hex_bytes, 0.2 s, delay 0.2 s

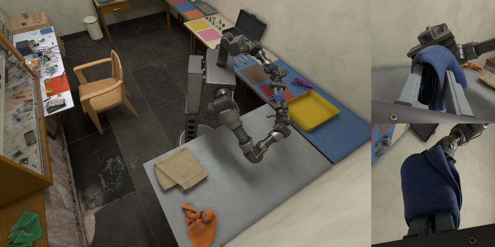R 687 962 877, 18 -1 98, -75 -64 13, 8. L 694 961 917, -19 0 -98, -98 0 19, 30. Base. Camera 2038, 1 83 56, 100 -1 0

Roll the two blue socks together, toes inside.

7FF7FE7F980880E75BD4E800800800800800800BB0800800800
